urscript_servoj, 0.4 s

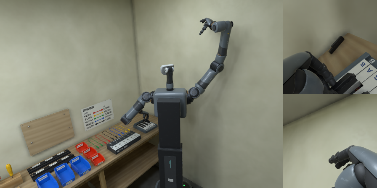R joints 155 76 -29 54 -104 102 -149, 188 -266 1941, 73 54 -42, 57 -14 81, 96, tips 17 -13 122, 29 106 123, 6 107 125, -18 107 121. L joints -27 44 3 124 61 -56 -29, 402 329 946, 3 -5 -100, -80 60 -6, 5, tips 17 -36 124, 25 -59 124, 6 -56 125, -13 -42 57. Torso joints 815. Base. Camera -1454 -131 1916, 92 24 -32, 23 -97 -8
servoj([2.7052, 1.3305, -0.5109, 0.9471, -1.8198, 1.7845, -2.5999]) # right
rq_move(0) # right
set_thumb([0.017, -0.013, 0.122]) # right
set_index([0.029, 0.106, 0.123]) # right
set_middle([0.006, 0.107, 0.125]) # right
set_ring([-0.018, 0.107, 0.121]) # right
servoj([-0.4653, 0.7656, 0.0513, 2.1714, 1.0689, -0.9737, -0.5036]) # left
rq_move(242) # left
set_thumb([0.017, -0.036, 0.124]) # left
set_index([0.025, -0.059, 0.124]) # left
set_middle([0.006, -0.056, 0.125]) # left
set_ring([-0.013, -0.042, 0.057]) # left
set_torso([0.815])
set_base([0.000, 0.000, 0.0000])

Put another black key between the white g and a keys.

servoj([2.7023, 1.3302, -0.5108, 0.9474, -1.8190, 1.7826, -2.6000]) # right
servoj([-0.4442, 0.7723, 0.0527, 2.1446, 1.1187, -0.9989, -0.5600]) # left
rq_move(255) # left
set_thumb([0.019, -0.054, 0.117]) # left
set_index([0.024, -0.051, 0.122]) # left
set_middle([0.006, -0.046, 0.120]) # left
set_ring([-0.013, -0.042, 0.058]) # left
set_base([0.000, 0.000, 0.0001])
